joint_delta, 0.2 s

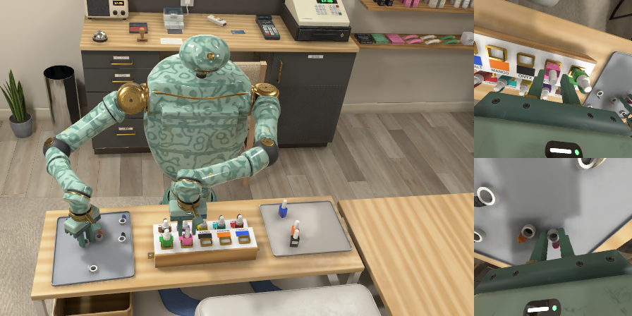R joints 33 57 -25 104 105 -123 -161, 448 -381 22, 1 0 -100, 76 -65 1, 22. L joints 97 -5 -89 63 124 -111 106, 523 -54 126, 0 0 -100, 3 -100 0, 32. Torso joints 319. Base. Camera 1553 -163 1268, -76 18 -62, 15 98 9

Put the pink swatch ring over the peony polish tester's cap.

R528517486514537479538478 L523499506496528481508500 B500500500
